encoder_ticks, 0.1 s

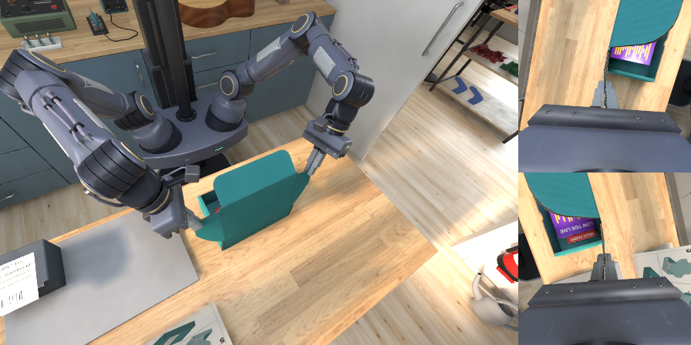R joints 14 30 34 67 -17 75 -66, 574 -165 198, 22 38 -90, 97 -19 16, 2. L joints 18 32 43 66 -23 77 -63, 571 162 200, 21 -38 -90, -97 -18 -15, 2. Torso joints 387. Base. Camera 799 -191 714, -45 35 -82, 50 86 10
2205,2389,2431,2806,1856,2896,1295,2,2252,2414,2535,2800,1791,2924,1333,2,387,0,0,2048

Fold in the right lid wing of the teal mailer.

2203,2323,2406,2912,1867,2789,1438,0,2260,2339,2509,2920,1804,2804,1489,0,387,0,0,2048
